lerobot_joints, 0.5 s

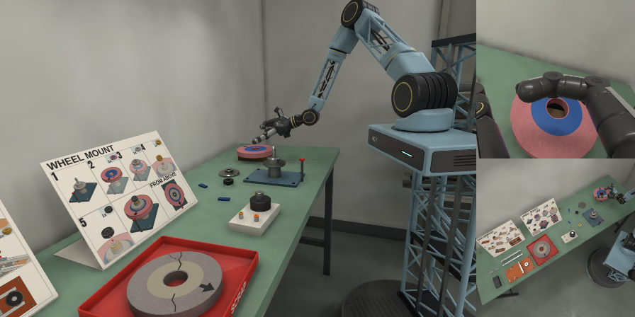R joints 85 48 25 122 133 50 -104, 545 -566 143, 89 -33 -31, -29 -94 17, 152, tips 0 -116 162, 30 -25 119, 0 126 156, -30 118 163. Torso joints 555. Camera 636 943 439, 2 -96 -27, -100 0 -6
{"j1.pos": 84.6, "j2.pos": 48.5, "j3.pos": 25.0, "j4.pos": 121.9, "j5.pos": 133.1, "j6.pos": 50.2, "j7.pos": -104.4, "grip.pos": 100, "thumb_x.pos": 0.0, "thumb_y.pos": -115.5, "thumb_z.pos": 162.0, "index_x.pos": 30.3, "index_y.pos": -25.2, "index_z.pos": 119.5, "middle_x.pos": 0.0, "middle_y.pos": 126.1, "middle_z.pos": 155.6, "ring_x.pos": -30.3, "ring_y.pos": 117.6, "ring_z.pos": 162.8, "t1.pos": 555.0}

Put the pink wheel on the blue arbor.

{"j1.pos": 80.8, "j2.pos": 55.5, "j3.pos": 19.6, "j4.pos": 120.0, "j5.pos": 134.1, "j6.pos": 61.3, "j7.pos": -107.7, "grip.pos": 100, "thumb_x.pos": 0.0, "thumb_y.pos": -115.7, "thumb_z.pos": 162.2, "index_x.pos": 30.3, "index_y.pos": -25.0, "index_z.pos": 119.8, "middle_x.pos": 0.0, "middle_y.pos": 126.0, "middle_z.pos": 155.6, "ring_x.pos": -30.3, "ring_y.pos": 117.1, "ring_z.pos": 163.0, "t1.pos": 555.0}
